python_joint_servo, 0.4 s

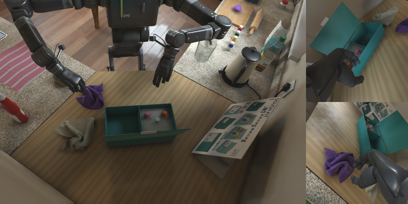R joints 87 81 -97 105 114 -53 -47, 401 -344 114, 0 0 -100, 50 87 0, 25, tips 15 27 124, 23 66 125, 6 67 125, -10 40 66, -21 39 59. L joints 85 40 -82 114 63 -69 45, 457 63 184, 1 0 -100, -84 54 -1, 37, tips 14 -21 125, 24 -72 125, 6 -72 125, -10 -40 66, -22 -39 59. Torso joints 393. Base. Camera 1045 -199 988, -49 22 -85, 22 97 12
right.servo_j([1.519, 1.415, -1.685, 1.828, 1.984, -0.921, -0.822])
right.gripper.move(0.025)
right.move_thumb(0.015, 0.027, 0.124)
right.move_index(0.023, 0.066, 0.125)
right.move_middle(0.006, 0.067, 0.125)
right.move_ring(-0.010, 0.040, 0.066)
right.move_little(-0.021, 0.039, 0.059)
left.servo_j([1.490, 0.696, -1.425, 1.996, 1.106, -1.198, 0.782])
left.gripper.move(0.037)
left.move_thumb(0.014, -0.021, 0.125)
left.move_index(0.024, -0.072, 0.125)
left.move_middle(0.006, -0.072, 0.125)
left.move_ring(-0.010, -0.040, 0.066)
left.move_little(-0.022, -0.039, 0.059)
torso.move(0.393)
base.move(0.000, 0.000, 0.000)

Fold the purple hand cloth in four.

right.servo_j([1.448, 1.360, -1.696, 1.715, 2.103, -0.971, -1.134])
right.gripper.move(0.022)
right.move_thumb(0.015, 0.028, 0.124)
right.move_middle(0.006, 0.066, 0.125)
right.move_ring(-0.010, 0.041, 0.066)
right.move_little(-0.021, 0.039, 0.060)
left.gripper.move(0.036)
left.move_thumb(0.015, -0.020, 0.124)
left.move_index(0.023, -0.073, 0.125)
left.move_middle(0.006, -0.073, 0.125)
left.move_ring(-0.010, -0.041, 0.065)
left.move_little(-0.021, -0.039, 0.058)
